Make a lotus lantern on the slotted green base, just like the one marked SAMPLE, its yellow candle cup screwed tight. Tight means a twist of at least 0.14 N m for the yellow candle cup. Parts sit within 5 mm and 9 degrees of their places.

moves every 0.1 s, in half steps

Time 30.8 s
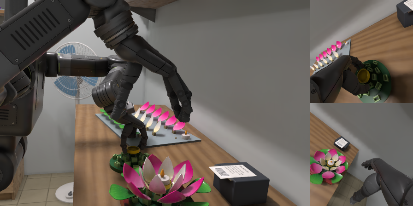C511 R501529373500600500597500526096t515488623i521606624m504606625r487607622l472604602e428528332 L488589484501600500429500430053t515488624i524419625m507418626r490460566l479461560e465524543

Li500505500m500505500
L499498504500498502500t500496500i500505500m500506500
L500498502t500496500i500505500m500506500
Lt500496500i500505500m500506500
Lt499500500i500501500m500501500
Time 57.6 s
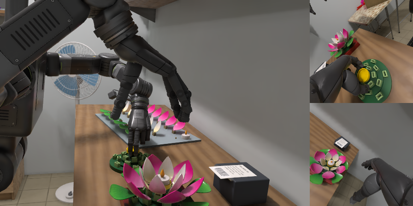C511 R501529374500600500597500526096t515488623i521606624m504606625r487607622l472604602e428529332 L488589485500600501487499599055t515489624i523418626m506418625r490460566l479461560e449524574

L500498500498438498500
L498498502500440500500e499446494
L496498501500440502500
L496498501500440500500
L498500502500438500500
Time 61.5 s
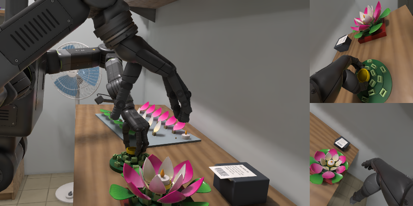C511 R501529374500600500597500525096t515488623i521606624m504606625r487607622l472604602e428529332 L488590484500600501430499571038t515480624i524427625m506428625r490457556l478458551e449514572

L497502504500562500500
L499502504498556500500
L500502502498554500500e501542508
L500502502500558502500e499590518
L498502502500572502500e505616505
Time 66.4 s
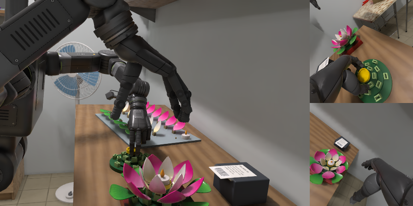C511 R501529374500600500597500526096t515488623i521606624m504606625r487607622l472604602e428529332 L488589485500600501478499597055t515488624i524418626m506418625r490460566l478461559e448521574

L498498502498442500500e497442495
L498498502500442500500
L496498499500440500500
L498498500500438500500
L502498502498438500500
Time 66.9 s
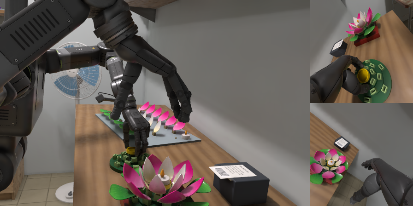C511 R501529374500600500597500526096t515488623i521606624m504606625r487607622l472604602e428529332 L487589485500600501432499573055t515488624i524418626m506418625r490460566l478461559e448514573

L500500502500422500500
L500500500500404500500e536534459
L500498498500390498500
L500498500500384498500e557530413
L500498502500396498500
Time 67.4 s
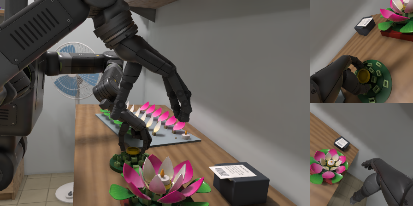C511 R501529374500600500597500526096t515488623i521606624m504606625r487607622l472604602e428529332 L488589484500600500400500496055t515488624i524418626m506418625r490460566l478461559e457524561

L498498502502418500500t500499500i499501500e539516427
L498500502502448502500t500495500i499505500m500505500
L498500502502478500500i500505500
Lt500495500i500505500m500505500
Lt500496500i500506500m500505500
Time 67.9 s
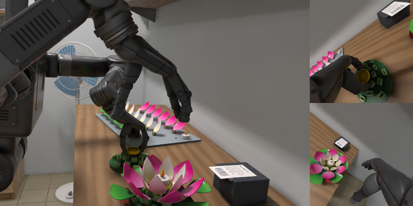C511 R501529374500600500597500525096t515488623i521606624m504606625r487607622l472604602e428529332 L488589485501600500410501456045t515484624i524423626m506423625r490460566l478461559e462526551

Lt500496500i500506500m500505500
Lt500496500i500506500m500504500
Lt500499500i500502500m501500500
Lt500491499i499505499m500503499r500499499l500500499
Lt501482497i499509498m500507498r500500497l501500497
Lt502478495i499512497m500510497
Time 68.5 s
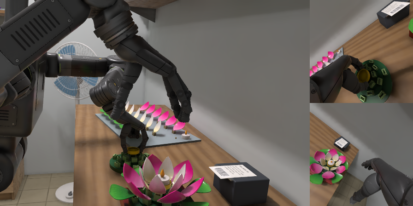C511 R501529374500600500597500526096t515488623i521606624m504606625r487607622l472604602e428529332 L488589484500600500410501456038t515481625i524427626m506427625r490460564l479461557e462526551

L500500502r500500497l501499497
L500502502t502478495i498514497m500511497r500500497l501499498
L500504502r500500497l501499498
Li498513497r500500497l500500498
Lr500500497l500500498
hold
Lr500499498l500499498
L498502502500504502500
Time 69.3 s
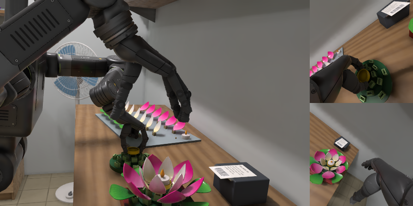C511 R501529374500600500597500526096t515488623i521606624m504606625r487607622l472604602e428529332 L488590485501600500410501457038t515480625i524428626m506428625r491460558l479460553e462527551

L498502502500522502500
L500502502500546500500t502477494r499499499l500499499
L500502502500574500500e469480560
L498502502500596500500
L498502502500604500500r500499499e450474578
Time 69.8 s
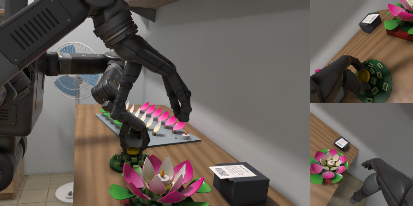C511 R501529374500600500597500526096t515488623i521606624m504606625r487607622l472604602e428528332 L488590484500600501400500503037t515481624i524428625m506428625r490459557l478458551e456523563

L498502502500606500500
L497504504500598502500e463466545
L497504504498590502500e477448521
L497502504498578502500
L497502504498564500500
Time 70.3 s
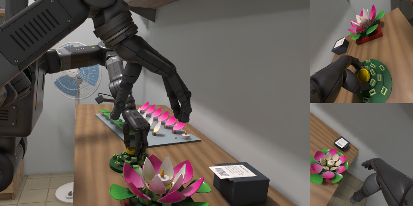C511 R501529374500600500597500525096t515488623i521606624m504606625r487607622l472604602e428529332 L488590484500600501435499576037t515480624i524428625m506428625r490458556l478458551e448512572

L499502504498556500500
L499502504500554500500e502516502
L500502502500558500500e502570512
L500502502500566502500e502608512
L499502504500572502500e508606497
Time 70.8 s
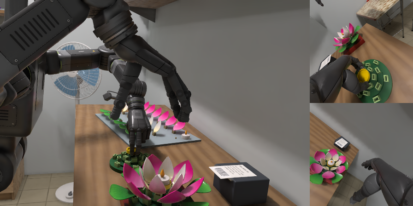C511 R501529374500600500597500526096t515488623i521606624m504606625r487607622l472604602e428529332 L488590484500600501482499598037t516481624i524428625m506428625r490458556l478458551e449521573

L499502504500582502500
L497502504500596500500
L497502504500606500500
L497502504500608502500e548514418
L498498502500478500500t496478494r500499500
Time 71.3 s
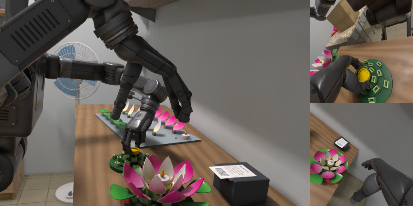C511 R501529374500600500597500525096t515488623i521606624m504606625r487607622l472604602e428529332 L488590484500600500560500580037t522480624i523427626m505429625r490458556l478458551e457533561

Lt492478495m501508498
hold
hold
Lt503478495m500511497
hold
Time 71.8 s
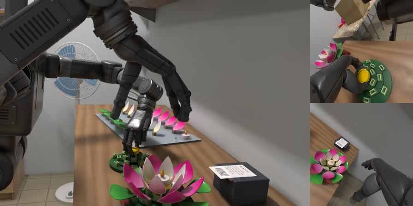C511 R501529374500600500597500526096t515488623i521606624m504606625r487607622l472604602e428529332 L487590485501600500535499594038t513481624i524428625m506428625r490457556l478458551e453532567

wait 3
Lt504477495
Lt504473493i498514497m499512496
L502498502t505465488i498518495m499516494
L501500504t505464488i497519495
L501502504t505463488i497520495m500517494
L500506502
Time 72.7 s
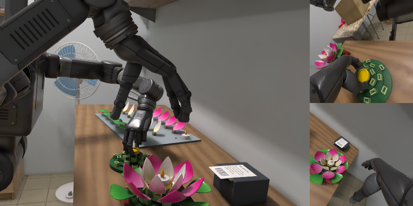C511 R501529374500600500597500525096t515488623i521606624m504606625r487607622l472604602e428529332 L488590485501600500535500594037t514480624i525428626m506428625r490457556l478458551e453533567

L500506502500506500500
L500506502500512500500t506463487
L499506504500514500500
L499504504500514500500
L499504504500514500500
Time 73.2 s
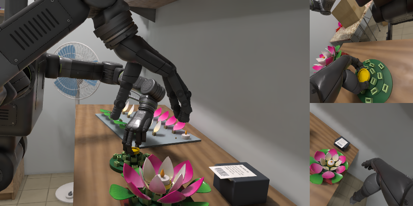C511 R501529374500600500597500526096t515488623i521606624m504606625r487607622l472604602e428529332 L488590484501600500544500590036t517480624i525428626m506429625r490457556l478458551e454533565

L499506504502514500500
L497506504502516500500
L497504504500516500500t500464488i496521494
L497506504500512500500
L497506506502508500500
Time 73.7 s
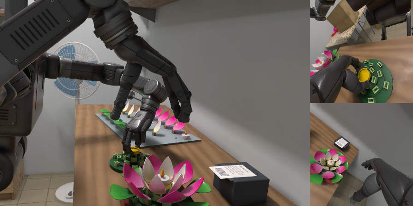C511 R501529374500600500597500525096t515488623i521606624m504606625r487607622l472604602e428529332 L488590484501600499553500584036t520480624i523428626m506430625r490457556l478458551e456534563

L500498502500498500500t497464488
hold
hold
Lt496464488
hold
L497498504t495467490i499519495m501513496
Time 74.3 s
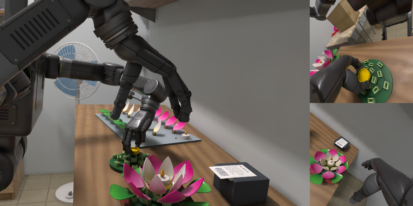C511 R501529374500600500597500526096t515488623i521606624m504606625r487607622l472604602e428529332 L488590484501600500552500585036t519480624i523428626m505429625r490457556l478458551e455534563

L495498505t494470491i499518495m501512496
Lt494472492i499517496m501512496
Lt494473492i498516496m500511496
Lt494474493i498515496
Lt495475493
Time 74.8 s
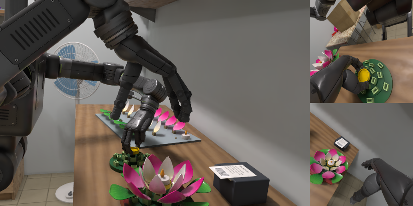C511 R501529374500600500597500525096t515488623i521606624m504606625r487607622l472604602e428529332 L488590485501600499552500585037t517481624i525428626m505429625r490457556l478458551e455534563

L498498502i498514497m501510497
Lt495476494
hold
Lt495481496i498511498m500508498
Lt498492499i499504499m500503499
Lt501500500i500499500m500499500
Lt500501500
Lt500501500i500498500m500498500
Lt499502500i500498500m500498500
Lt499504500i500494500m500495500r500500501l500500501
Lt498508500i500491500m500491500r500501502l500502504
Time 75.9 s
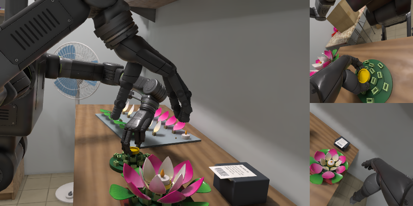C511 R501529374500600500597500526096t515488623i521606624m504606625r487607622l472604602e428529332 L488589485501600500553500585045t517485625i524424626m506425626r490457556l478458551e455534563

Lt498505500i500493500r500502506l500501503
Lr500501504l501502505
Lt499500500i499500500l500500503
L498490502m501500500r500500502l500500503
L498482502t500499500l500500502
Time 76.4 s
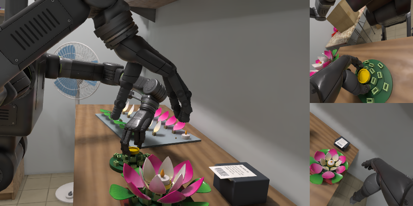C511 R501529374500600500597500526096t515488623i521606624m504606625r487607622l472604602e428529332 L488589485501600500553500585057t515490625i524417626m506417626r490459562l478460557e455534563

L500468502r500500502
L500458502r500500502
L500446502r500500502l501500501
L498442502e502466500
L498448500r500501501
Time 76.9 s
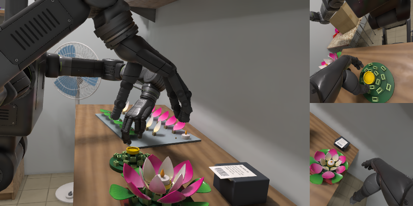C511 R501529374500600500597500526096t515488623i521606624m504606625r487607622l472604602e428529332 L488578485501600499553500585056t515489625i524418626m507417626r490459565l479460559e455528564

L498464502r500501501
L498482502l500501501
hold
L500498502
hold
hold
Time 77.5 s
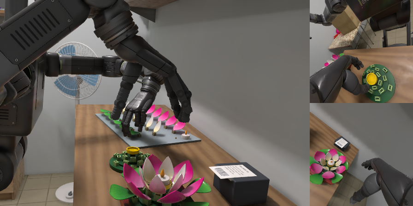C511 R501529374500600500597500526096t515488623i521606624m504606625r487607622l472604602e428528332 L488573485501600500553500585056t515489625i524417626m507417626r490460566l479461560e455526564

Li500499500m500501500
Lt500505500i499494500m499509497
Lt500513500i496486500m498527483
Lt500520499i494481498m499534464
Lt500518498i494483497m501526458
Li495491498m501513471
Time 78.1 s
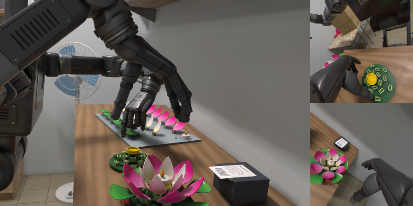C511 R501529374500600500597500526096t515488623i521606624m504606625r487607622l472604602e428528332 L488573485501600500553500585069t515509624i517396624m506454585r490460566l479461560e455526564

Lt500505499i497496499m501504488
Lm500502493
Lm500500495
L499492510500496500500t500490502i500505502
L499482524500492502500t500488502i500510502
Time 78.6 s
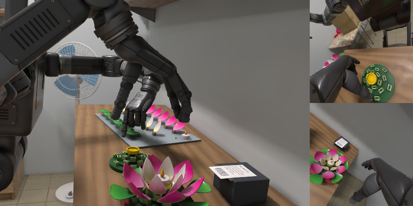C511 R501529374500600500597500526096t515488623i521606624m504606625r487607622l472604602e428528332 L488572486501600500551500586065t515507624i515397625m506457574r490460566l479461560e455526564

L500478553501482504500t500489501i500511502
L503488589503468508500t500490499i500512500e455490560
L505502620505456511500t500491500i500510500e436494576
L505516634504446515500t500489500i500510500e424502578
L504522638504440517500t500487500i500511500e419506573
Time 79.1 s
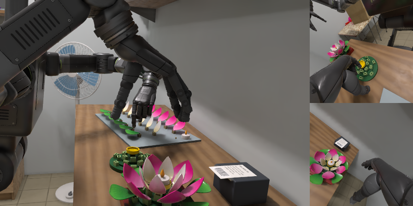C511 R501529374500600500597500526096t515488623i521606624m504606625r487607622l472604602e428529332 L489573513491600501517501598040t515491625i515415626m506457574r490460566l479461560e442524580

L505526636502438516500t500489500i500511500e422508561
L506530638500438516500t500490500i500511500e422510553
L506534640498440516500t500491500i500511500e427512544
L503540630498446514500t500493500i500506500e437516533
L502548613498456512500t500497500i500505500e450518523
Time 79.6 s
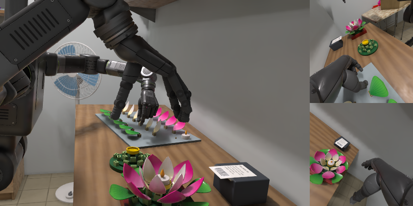C511 R501529374500600500597500526096t515488623i521606624m504606625r487607622l472604602e428529332 L490582547479597492465500594018t515476625i515430626m506457574r490460566l479461560e423528594

L502548585499468508500t500499499i500505499
L502540545499482504500t501492498i501511497m500500498r500500499l500499498
L502524514t500499500i499500500m500499500r500500501l500499500
L500510502m500500501
L498500500500500500500i499495501m500500501r500500501l500500501
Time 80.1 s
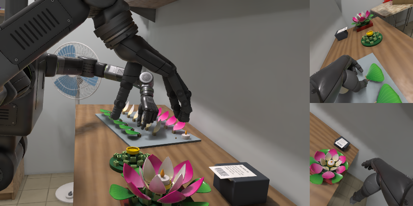C511 R501529374500600500597500525096t515488623i521606624m504606625r487607622l472604602e428529332 L491589555477597488455500589014t515474624i515432626m506457574r490460566l479461560e419531595

hold
hold
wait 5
L500514500
L500528498
L496534497
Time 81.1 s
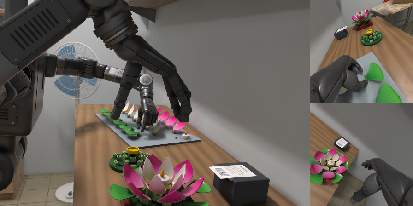C511 R501529374500600500597500526096t515488623i521606624m504606625r487607622l472604602e428529332 L491593555477597488455500589015t515475624i515432625m506457574r490460566l478461560e419532595

L494528497
L492522497
L492516497
L494508499
hold
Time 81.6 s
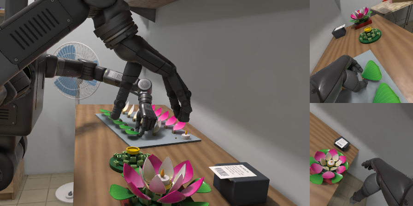C511 R501529374500600500597500526096t515488623i521606624m504606625r487607622l472604602e428529332 L489597554477597488455500589015t515475624i515432625m506457574r490460566l478461560e419535595

hold
Lt500496500i500502500
Lt500494500i500504500
Li500504500
Lt500495500i500504500
Lt499500500i501504500
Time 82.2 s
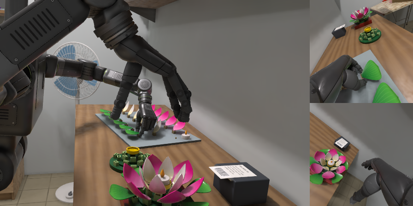C511 R501529374500600500597500526096t515488623i521606624m504606625r487607622l472604602e428529332 L489597554477597488455500589008t515470625i515436625m506457574r490460566l478461560e418535595

Lt500501500i501505500
Li500505500
Lt500494499i500504499r500500499
Lt501489497i501508497m500500497r500500497l501500498
Lt501485496i502511496
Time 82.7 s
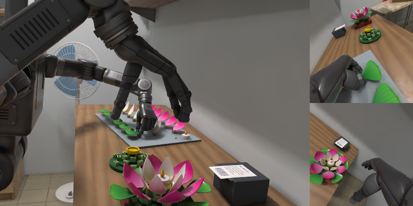C511 R501529374500600500597500526096t515488623i521606624m504606625r487607622l472604602e428529332 L489597554477597488455500589006t515469625i516439625m506457574r490460565l479461559e418535595

Li502511496m500500497r500500497l501500497
L500498500t501486496i502512496m500500497r500500497
L500496500m500500497r500500497l500500497
L502494500m500500497r500500497
L502494502
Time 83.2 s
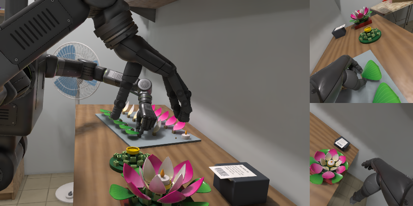C511 R501529374500600500597500526096t515488623i521606624m504606625r487607622l472604602e428529332 L489597554477597488455500589005t515468624i516439625m506456569r490460561l479461555e419535595

L502492502m500500497r500500497l500499498
L504492503
hold
L502500502t500491497i501507497m500500497r499499499l500499498
Lt500490497i501509497
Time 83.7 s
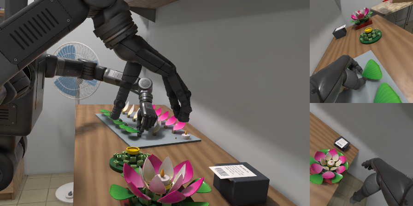C511 R501529374500600500597500526096t515488623i521606624m504606625r487607622l472604602e428529332 L490596554477597488455500589000t516465624i516443624m506456565r490460558l479459553e419534595

L500498502
L500496500m500499499r500499499l500499499
L500494500
L500488500
L500482502r500498499
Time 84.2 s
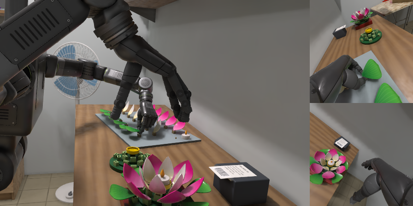C511 R501529374500600500597500526096t515488623i521606624m504606625r487607622l472604602e428529332 L490595554477597488455500589001t515465624i516442624m507455563r490459557l478458551e419534595

L500476502e500484502
L500474502
L498482500
hold
hold
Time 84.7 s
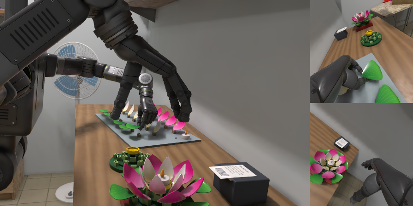C511 R501529374500600500597500526096t515488623i521606624m504606625r487607622l472604602e428529332 L490590554477597488455500589001t515465624i516442624m507455563r490457556l478458551e419531595

L500498502
hold
L500492500500498500500t502488496i502510496
L501478496500494500500i502511496
L506468475500478500500
L511466439500452498500
L512472419500436498500e472472512
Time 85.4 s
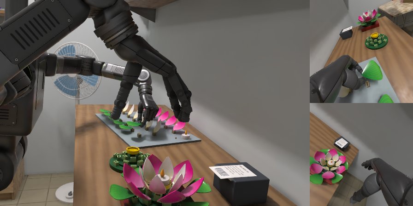C511 R501529374500600500597500526096t515488623i521606624m504606625r487607622l472604602e428529332 L491585548479597485440500580001t515464624i516442624m507455563r490457556l478458551e416529597

L511480421500434498500e483464508
L510490429498438498500e496464501
L509496437498442498500
L506496442498446498500
L505498448500450500500e521492493
